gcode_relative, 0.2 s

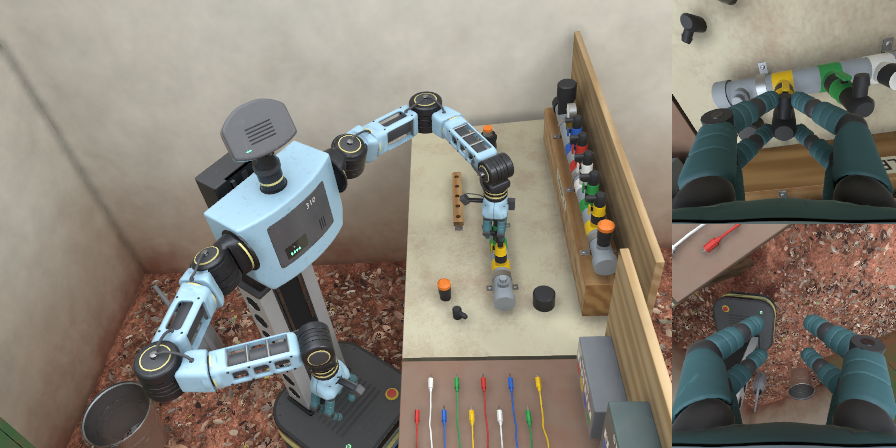R 406 -252 216, 0 0 -100, 12 -99 0, 35, tips 18 -25 131, 19 26 131, -19 25 131, -19 -25 131. L 410 394 186, -2 -1 -100, -41 91 0, 8, tips 18 13 130, 19 -11 130, -19 -16 131, -19 17 131. Base. Camera 1041 -617 1380, -59 46 -67, 73 65 -20

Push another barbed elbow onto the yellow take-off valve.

T2 G91 G1 X-0.3 Y0.1 Z-8.6 A0.1 B0.1 C-0.9 S0.0
